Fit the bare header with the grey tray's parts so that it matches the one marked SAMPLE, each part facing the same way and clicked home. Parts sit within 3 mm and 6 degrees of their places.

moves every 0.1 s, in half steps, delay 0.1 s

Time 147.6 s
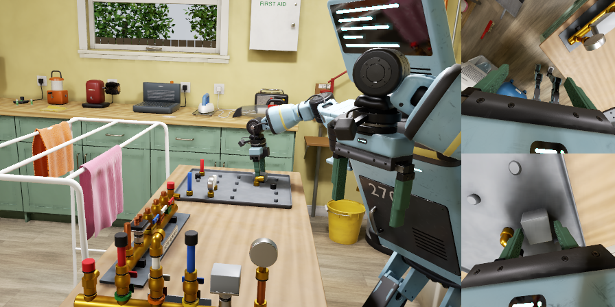C514 R534631673512599495538501593061e589549638 L553559403500600500451500587110e615539372

R500510500
hold
hold
R500500500500500500473
Re504508501
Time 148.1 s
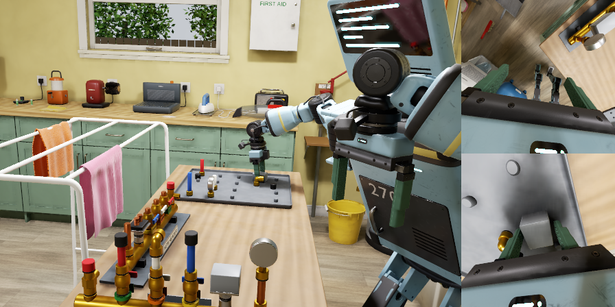C514 R534633673512599495538501593061e588549638 L553559403500600500451500587110e615539372

hold
hold
R500498500
R500488500
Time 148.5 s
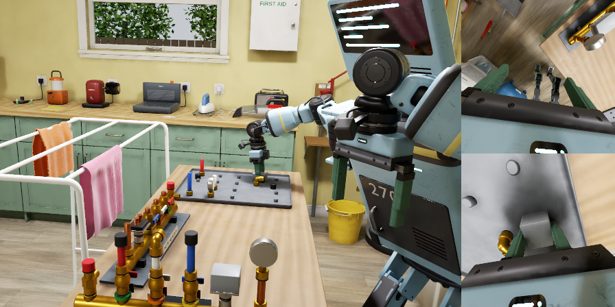C514 R534633673512599495538501593046e589550638 L553559403500600500451500587110e615539372

R500476500
R500464500
R501456498
R500460500
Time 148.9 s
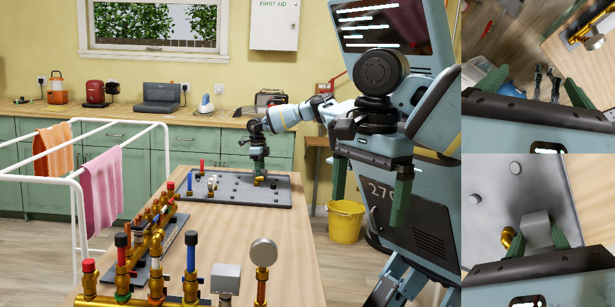C514 R534626673512599495538500593045e590547637 L553559403500600500451500587110e615539372

R500472500
R500486500
hold
hold
